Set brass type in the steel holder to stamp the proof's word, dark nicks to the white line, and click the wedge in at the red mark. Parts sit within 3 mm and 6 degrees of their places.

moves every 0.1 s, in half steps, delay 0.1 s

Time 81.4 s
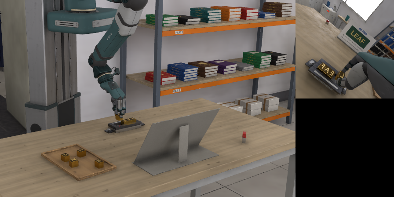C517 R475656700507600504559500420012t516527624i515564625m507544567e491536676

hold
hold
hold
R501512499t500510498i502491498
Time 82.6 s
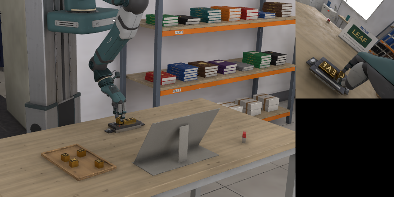C517 R475659700507600505559500420010t515528624i515563625m507545563e491540676

R500514500
R500516500501502499500
R503512503
R506506506501500499500
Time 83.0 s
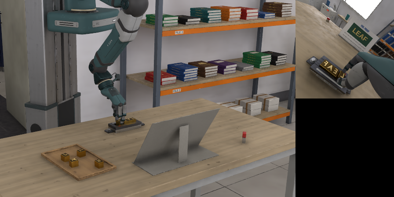C517 R476662700508600506558500419010t515528624i515563625m507545563e491542677

R504500504501500499500
hold
hold
R500500500
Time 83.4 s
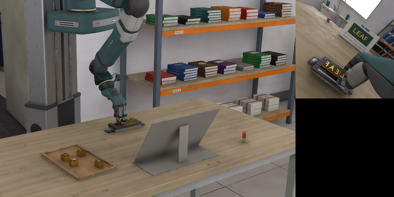C517 R476662701508599506558500419010t515529624i515563625m507545563e491542677

Rt501515496i502485496
R501502501t501505499i501495499
R500502500t500499500i500501500
Rt500497500i500503500
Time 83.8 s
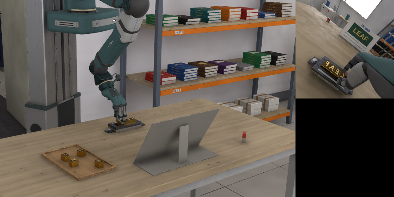C517 R476663701509599506558500419011t515528624i515564626m507545563e491543677

Rt500495500i500505500
Ri500506500m500499505
R501496501i500506500m500499506
R506478500500498500500t501500500i500505499m500500506
